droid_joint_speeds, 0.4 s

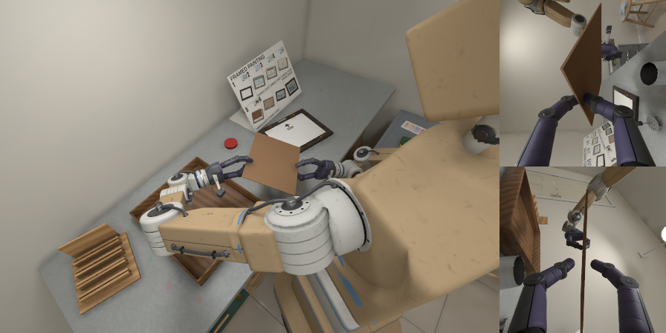R joints 27 0 -40 38 -57 53 -17, 351 85 178, 17 92 34, -6 -34 94, 24, tips 0 -21 146, 0 20 146. L joints 56 54 -94 65 11 78 62, 403 240 239, 0 -100 0, 1 0 -100, 0, tips 0 8 144, 0 -5 146. Torso joints 556. Base. Camera -98 384 872, 60 -17 -78, -36 -93 -7

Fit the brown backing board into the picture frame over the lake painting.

[0.00, 0.00, 0.00, 0.00, 0.00, -0.01, 0.00, 0.90, 0.000, 0.015, 0.000, 0.000, -0.013, 0.000, 0.00, 0.00, 0.00, 0.00, 0.00, 0.00, 0.00, 1.00, 0.000, 0.000, 0.000, 0.000, 0.000, 0.000, 0.000, 0.000, 0.000, 0.000]
